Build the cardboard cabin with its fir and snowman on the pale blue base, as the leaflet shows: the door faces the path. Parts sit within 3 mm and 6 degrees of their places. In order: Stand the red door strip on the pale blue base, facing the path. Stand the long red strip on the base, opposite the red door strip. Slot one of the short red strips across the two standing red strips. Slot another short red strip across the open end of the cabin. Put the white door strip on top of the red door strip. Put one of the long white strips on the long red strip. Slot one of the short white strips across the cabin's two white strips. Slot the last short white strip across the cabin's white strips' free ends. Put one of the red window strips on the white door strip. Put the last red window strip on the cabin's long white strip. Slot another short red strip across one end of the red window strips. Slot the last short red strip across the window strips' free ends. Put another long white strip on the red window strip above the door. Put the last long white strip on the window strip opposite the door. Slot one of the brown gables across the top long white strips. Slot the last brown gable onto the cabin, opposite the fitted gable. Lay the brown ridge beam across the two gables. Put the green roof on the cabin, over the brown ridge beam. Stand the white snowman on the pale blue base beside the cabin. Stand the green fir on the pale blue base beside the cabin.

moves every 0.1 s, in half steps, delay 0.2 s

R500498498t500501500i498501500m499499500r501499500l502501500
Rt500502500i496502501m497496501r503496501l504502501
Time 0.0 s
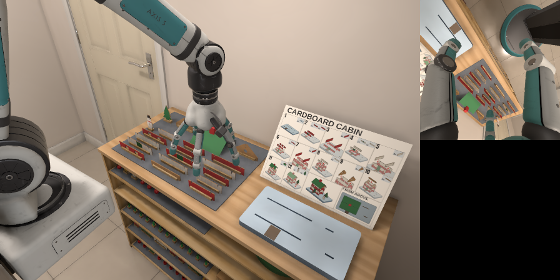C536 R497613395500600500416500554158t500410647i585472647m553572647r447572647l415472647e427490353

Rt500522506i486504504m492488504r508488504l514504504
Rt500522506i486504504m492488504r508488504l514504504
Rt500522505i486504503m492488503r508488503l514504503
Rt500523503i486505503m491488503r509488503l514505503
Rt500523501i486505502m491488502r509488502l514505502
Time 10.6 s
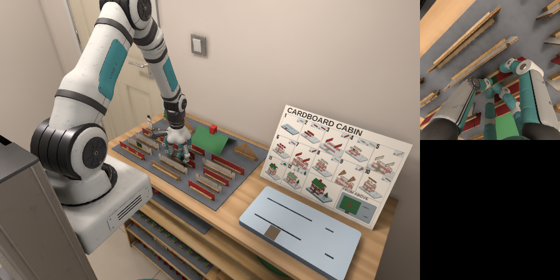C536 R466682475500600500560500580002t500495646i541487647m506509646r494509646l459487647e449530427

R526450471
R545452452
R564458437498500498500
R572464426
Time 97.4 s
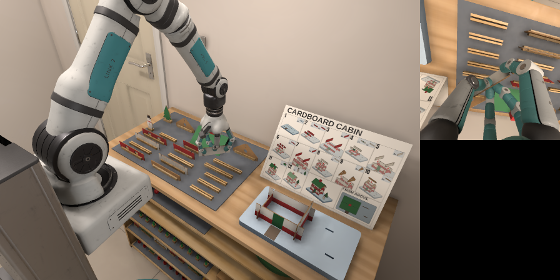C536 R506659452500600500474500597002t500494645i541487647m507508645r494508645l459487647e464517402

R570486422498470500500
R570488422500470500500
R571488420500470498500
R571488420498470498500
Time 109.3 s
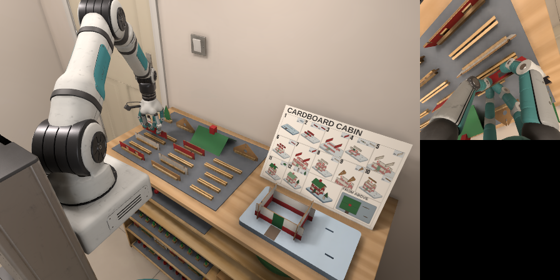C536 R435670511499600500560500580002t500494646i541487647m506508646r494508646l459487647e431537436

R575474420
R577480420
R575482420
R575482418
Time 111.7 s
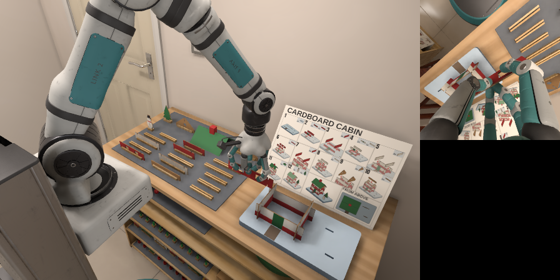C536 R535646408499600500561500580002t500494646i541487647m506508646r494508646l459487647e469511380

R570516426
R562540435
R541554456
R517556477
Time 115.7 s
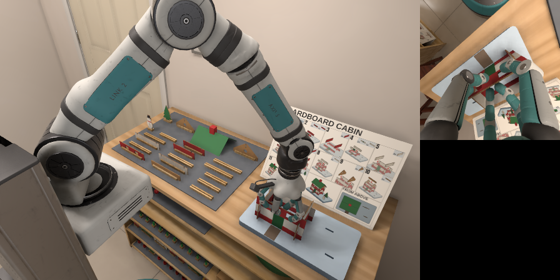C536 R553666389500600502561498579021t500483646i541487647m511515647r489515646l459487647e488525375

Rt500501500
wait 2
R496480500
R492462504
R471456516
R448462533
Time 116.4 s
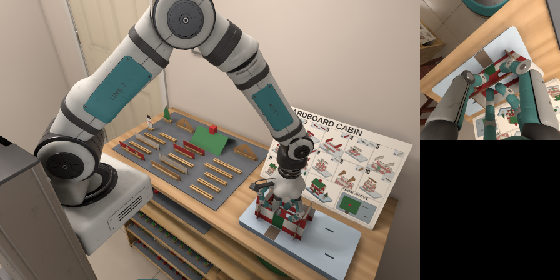C536 R553663389500600502561498579020t500484647i541487647m511515647r489515647l459487647e486523375

R427472550
R412482561
R408488563
R406490563
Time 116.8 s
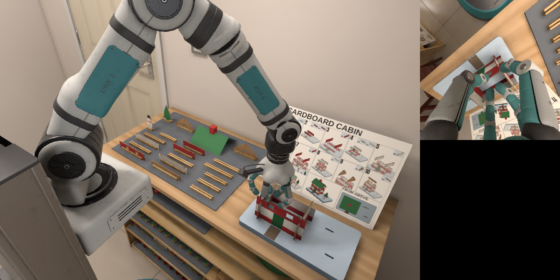C536 R540656398500600502561498579020t500484647i541487647m511515647r489515647l459487647e475515379

R406490563500498502500
R408492563
R408494563
R408496563
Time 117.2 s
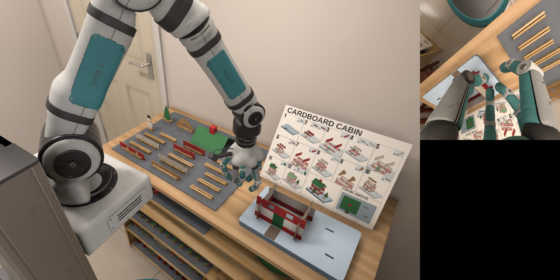C536 R520654412500600501561499580020t500484647i541487647m511515647r489515647l459487647e464510384

R408496561
R408500561500500502500
R408502563
R408504565
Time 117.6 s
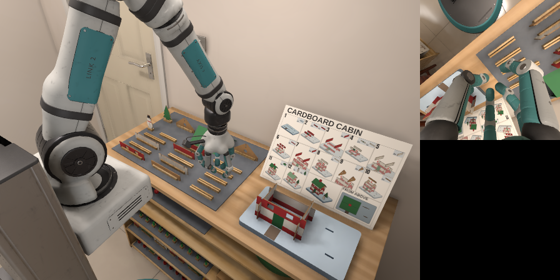C536 R500654426500600501561499579020t500484647i541487647m511515647r489515647l459487647e454507388

R410508563
R410512561
R410514563
R410516563500500502500
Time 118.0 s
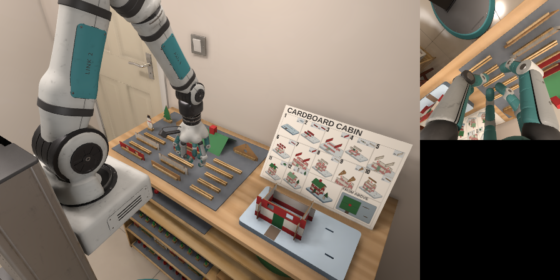C536 R479655440500600500561500579020t500484647i541487647m511515647r489515647l459487647e447507395

R410520563
R410522563
R412524561
R412524561
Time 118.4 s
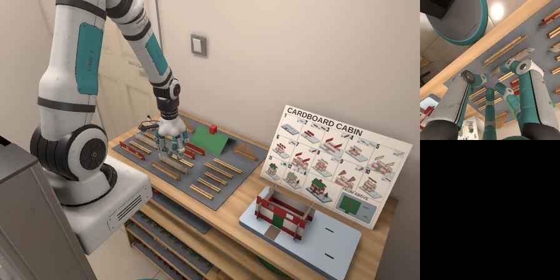C536 R459659454500600500561500579020t500484647i541487647m511515647r489515647l459487647e440511405

R412526561
R412528561500498502500
R412530561
R412530561
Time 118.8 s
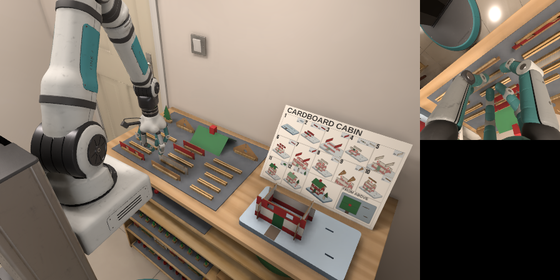C536 R440665468500600499561500580020t500484647i541487647m511515647r489515647l459487647e432517416

R414530561
R417532557
R431532546
R450528533
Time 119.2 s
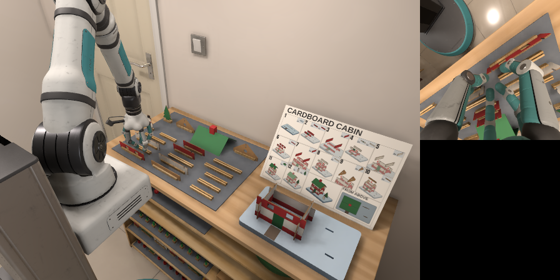C536 R420672481500600499560501580020t500484647i541487647m511515647r489515647l459487647e422526427

R471522520
R487516509
R496508504
R500502500500500502500
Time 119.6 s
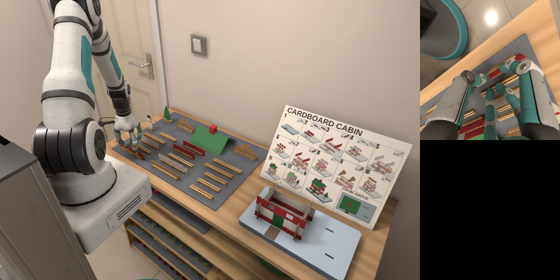C536 R410678488500600499560501580020t500484647i541487647m511515647r489515647l459487647e418532432

hold
hold
R500498496
hold
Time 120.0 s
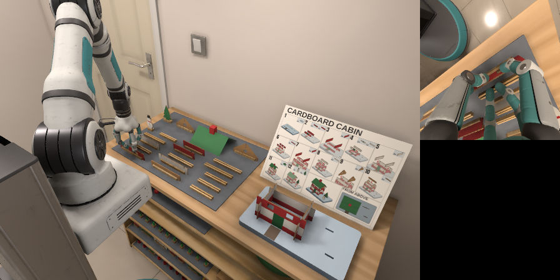C536 R410679489499600499560502580020t500484647i541487647m511515647r489515647l459487647e418532432

R500504498502500500500
R500516498502500498500
R500522496
R500518496
R502510498502500500500
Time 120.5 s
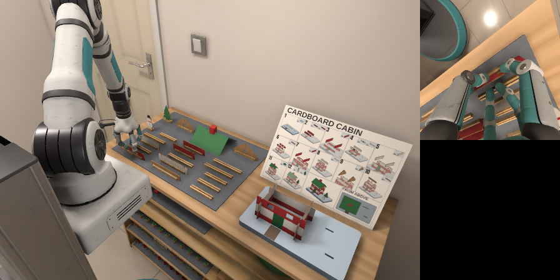C536 R410682488499600500560501580020t500484647i541487647m511515647r489515647l459487647e418534434

hold
hold
hold
hold
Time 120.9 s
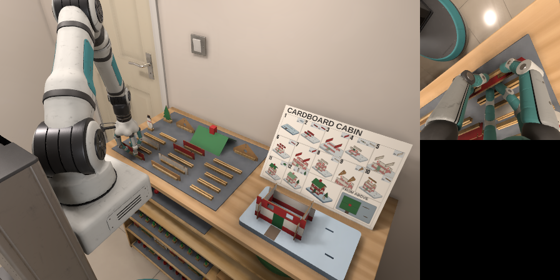C536 R410684489499600500560500580020t500484647i541487647m511515647r489515647l459487647e418535434

hold
R502498496
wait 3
Rt500510498m496494498r504494498
hold
Rt500510498m496494498r504494498
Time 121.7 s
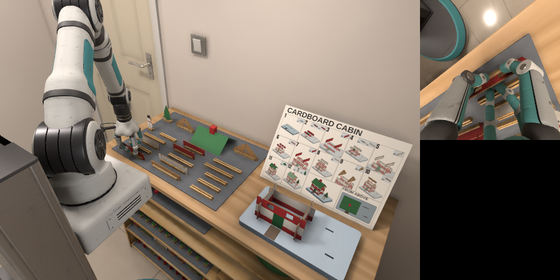C536 R410684488499600500560500580019t500484647i541487647m511515647r489515647l459487647e418535434

Rm495493498r505494498
Rt500504499m495493497r505494497
Rt500506498m495493497r505494498
Rt500508497m494492495r506494497
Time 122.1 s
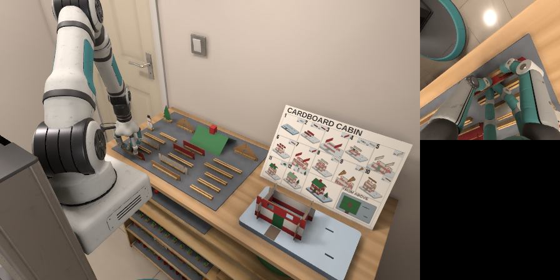C536 R410684488499600500560500580004t500493646i541487647m507509646r493509645l459487647e418535434

Rt500509495
Rt500510494r506494496
Rt500510493
Rt500510492
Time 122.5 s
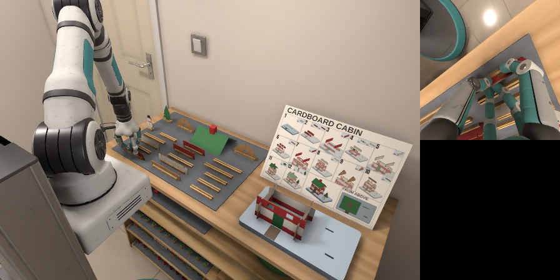C536 R410684488499600500560500580002t500494646i541487647m506508646r494508646l459487647e418535434

hold
R500496496
R500486496
R500474496
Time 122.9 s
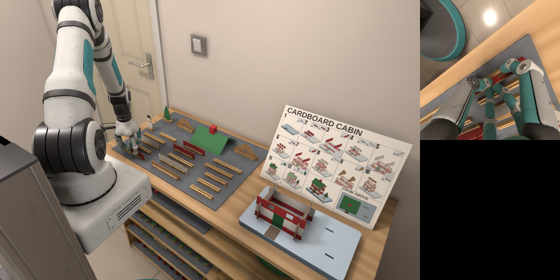C536 R410684488500600500560500580002t500494645i541487647m506508646r494508646l459487647e418535434

R502462496
R510456493
R533454482
R558458467
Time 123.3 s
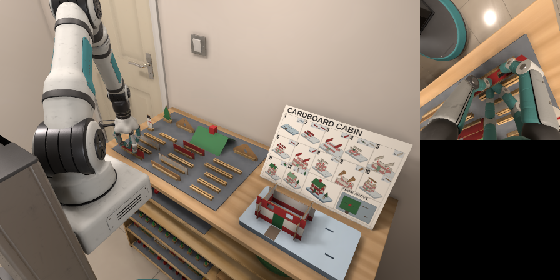C536 R411678488500600500560500580002t500494645i541487647m507508646r494509646l459487647e419530430

R581466456
R591472451
R595478449
R595480447
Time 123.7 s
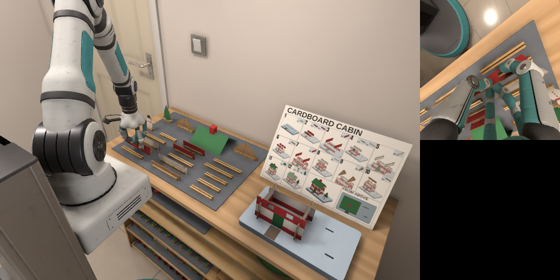C536 R425670481499600501560500580002t500494645i541487647m507508646r494509646l459487647e428522423

R595480447
R595480447
R595480447
R595480447
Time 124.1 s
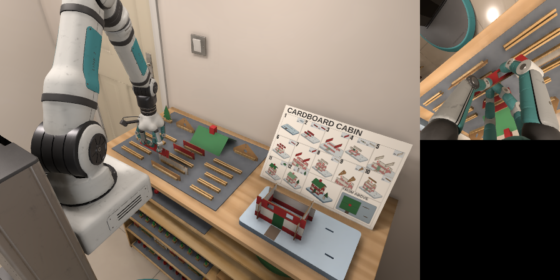C536 R446666470499600501560500580002t500494645i541487647m507508646r494509646l459487647e438516415

R595480449
R595480449
R595480447
R595480447
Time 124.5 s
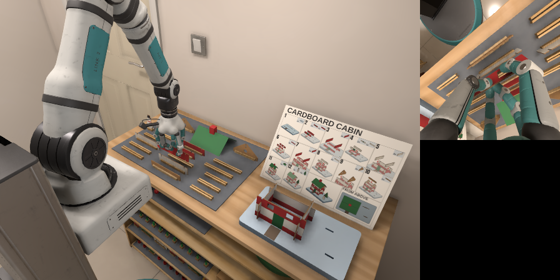C536 R467662459499600501560500580002t500494645i541487647m507508646r494509646l459487647e447513407

R597482449
R597480449
R597480447498502498500
R597480447
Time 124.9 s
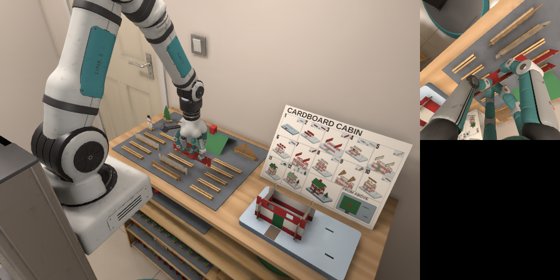C536 R488658448499600501560500580002t500494645i541487647m507508646r494509646l459487647e455512399

R595480449
R595480449
R597482449
R595482449
